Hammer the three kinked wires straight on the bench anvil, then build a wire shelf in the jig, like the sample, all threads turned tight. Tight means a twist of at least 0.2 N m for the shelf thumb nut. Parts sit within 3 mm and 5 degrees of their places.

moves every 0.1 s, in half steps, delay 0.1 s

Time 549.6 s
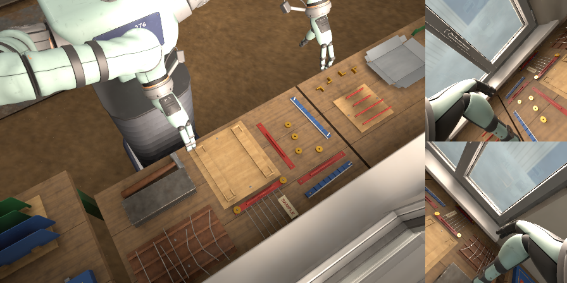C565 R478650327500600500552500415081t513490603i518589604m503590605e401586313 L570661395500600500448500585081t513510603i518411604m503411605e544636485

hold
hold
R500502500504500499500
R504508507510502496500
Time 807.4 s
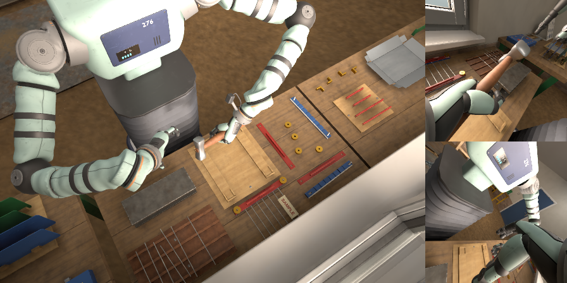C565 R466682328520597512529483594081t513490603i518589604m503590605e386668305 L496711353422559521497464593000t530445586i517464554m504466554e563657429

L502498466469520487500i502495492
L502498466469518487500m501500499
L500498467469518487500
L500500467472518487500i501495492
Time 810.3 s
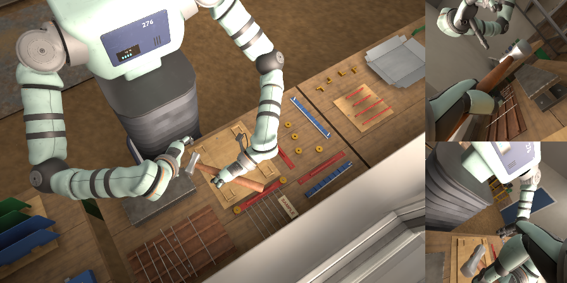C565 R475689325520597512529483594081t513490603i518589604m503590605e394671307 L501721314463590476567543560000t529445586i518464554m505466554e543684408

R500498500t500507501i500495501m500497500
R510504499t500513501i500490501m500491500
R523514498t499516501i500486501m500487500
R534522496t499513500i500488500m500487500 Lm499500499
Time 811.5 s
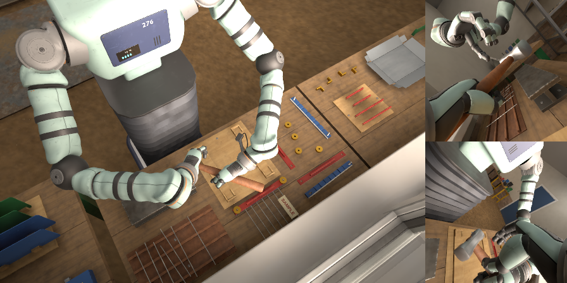C565 R486697323520597512529483594042t513514604i517567605m504569605e405674310 L501721314463590476567543560000t529445586i517464554m504466554e543684408

hold
hold
R503512506500504497500
R507528510499506496500
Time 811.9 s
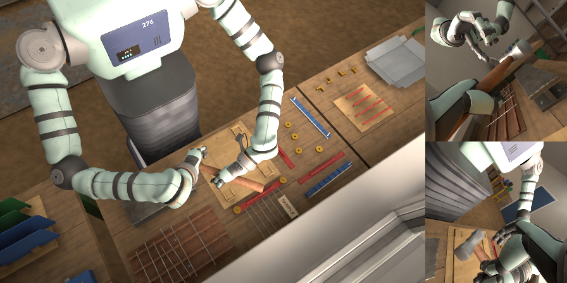C565 R486698323520597512529483594044t513511604i517568605m503568605e405674310 L501721314463590476567543560000t529445586i518464554m505466554e543684408

R505532512499504496500
R505530509 Li500495492
R507526507499502499500
R505522506
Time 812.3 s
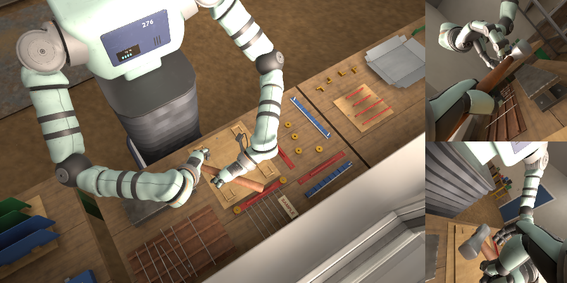C565 R488705325523597511531482593044t513511604i517568605m503568605e404679313 L501721314463590476567543560000t529445586i517464554m505466554e543684408

R500512503
hold
R499496501
hold
Lm499500499
hold
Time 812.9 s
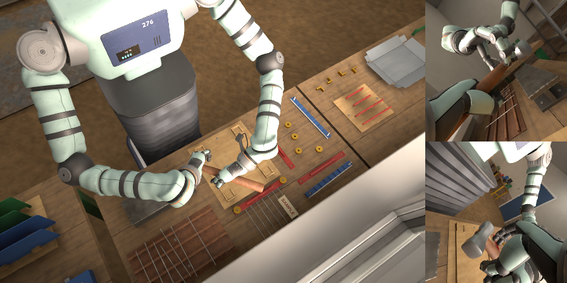C565 R489708325523597510532483593044t513511604i517568605m503568605e405681314 L501721314463590476567543560000t529445586i517464554m504466554e543684408

Rt500505500i500495500m500495500
hold
Ri500495500m500495500
Rt500504500i500495500m500495500
Rt500504500i500494500m500495500 Lm501500499
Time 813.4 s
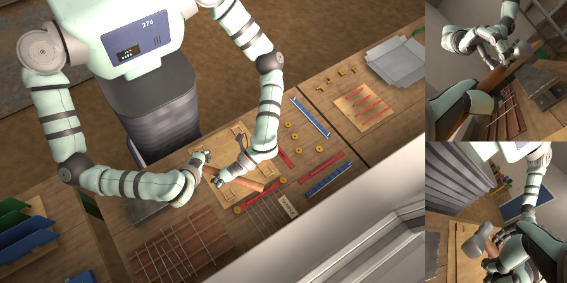C565 R489708325523597510532483593034t513516604i517562605m503563605e405681314 L501721314463590476567543560000t529445586i517464554m504466554e543684408

Ri500494500m500495500
Rt500504500i500494500m500495500 Li502495493
Rt500504500i500494500m500495500
Rt500504500i500494500m500495500
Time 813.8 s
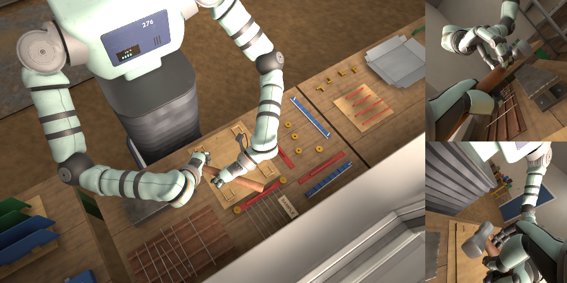C565 R489708325523597510532483593021t513521604i517554606m503555605e405681314 L501721314463590476567543560000t529445586i518464554m505466554e543684408

Rt500504500i500494500m500495500
Rt499502500i500499499m501500500
Rt500511497i500492497m500497498 L498494504501500501500
Rt502523492i499484494m500493497 Li500495492
Rt503530486i499478490m500489495
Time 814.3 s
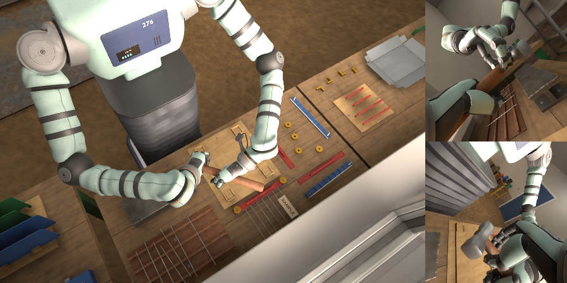C565 R489708325523597510532483593016t513524604i518552605m504553605e405681314 L501721314463590476567543560000t530445586i518464554m505466554e543684408

Rt503529487 L499496501
Rt503529487i499478490m501489496
hold
hold
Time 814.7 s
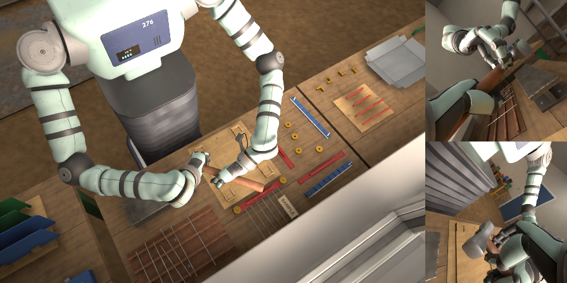C565 R489708325523597510532483593013t513525604i519550605m504552605e405681314 L500721314463590476567543560000t529445586i517464554m505466554e543684408

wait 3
Rt501515495i498489496m500495498
Rt500499500i499500500m500499500
Ri500501500m500501500
Rt500499500i500501500m500502500
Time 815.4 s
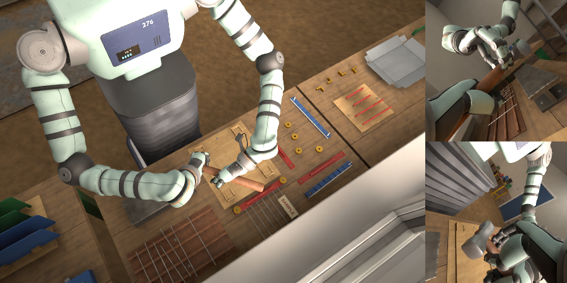C565 R489708325523597510532483593015t513524604i520551606m504553605e405681314 L501721314463590476567543560000t529445586i517464554m505466554e543684408

Rt500499500i501501500m500502500
Rt500498500i501502500m500503500
Rt500496500i500507499m500505500 Lm499500500
Ri498507499m500503500
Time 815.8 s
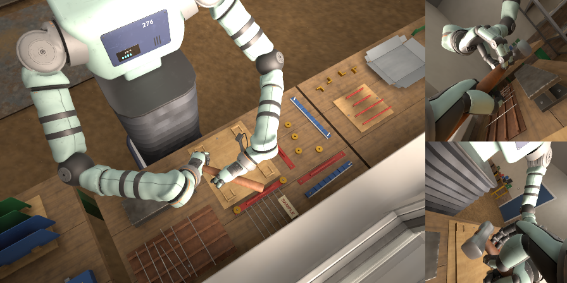C565 R489708325523597510532483593020t513522604i520554606m504555605e405681314 L501722314463590476567543560000t529445586i517464554m505466554e543684408

Rt500499500i498505500m499502500
Ri498501500 Li502495492
hold
R499494501t499500500 Lm501500499
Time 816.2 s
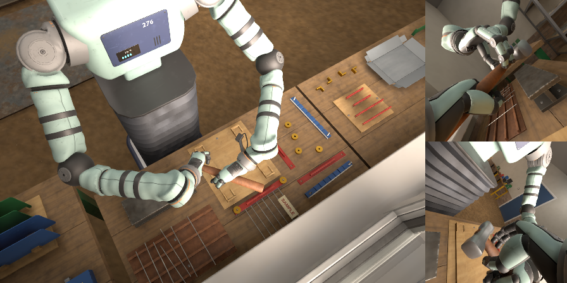C565 R489708325523597510532483593028t513519604i518560605m504559605e405680314 L501722314463590476567543560000t529445586i517464554m504466554e543684408

R497492503
hold
hold
Li500495492
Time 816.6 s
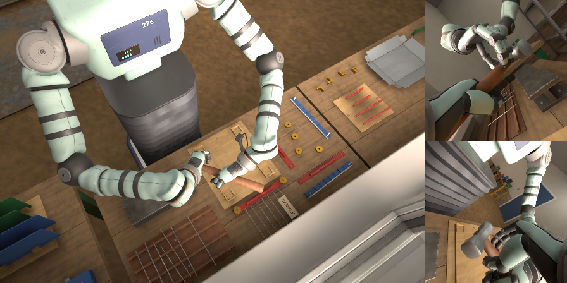C565 R489707325523597510532483593027t513519604i518559605m503559605e405680314 L501722314463590476567543560000t529445586i518464554m505466554e543684408

hold
Rt500505500i500495500m500495500
hold
Ri500495500m500495500
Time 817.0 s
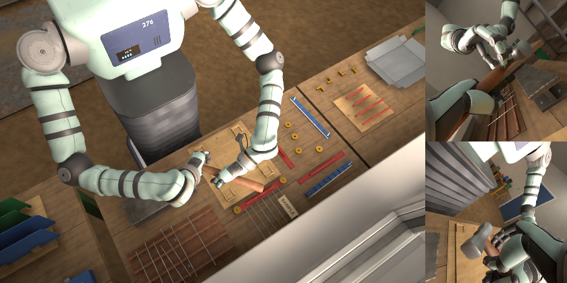C565 R489707325523597510532483593021t513522604i518556605m503555605e405680314 L501722314463590476567543560000t529445586i517464554m505466554e543684408

Rt500504500i500495500m500495500
Rt500499500i500495500m500499500
Rt501505499i500497499m500498499 Li501496491
Rt502518494i499490496m500494497
Rt503529489i499484493m500491496
